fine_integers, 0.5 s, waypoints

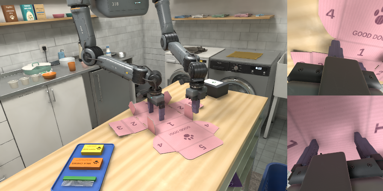R 348 -11 15, 0 0 -100, 100 0 0, 94. L 512 117 69, 0 0 -100, -1 -100 0, 0. Base. Camera 1169 -541 559, -80 45 -40, 51 86 -6
34767,-1077,1493,22246,22165,-21,9386,51217,11727,6900,31410,-199,10,0,0,0,0

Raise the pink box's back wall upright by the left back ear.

34768,-1078,793,22323,22097,-12,9400,48116,11872,8273,31418,-228,-6,0,2,17,1
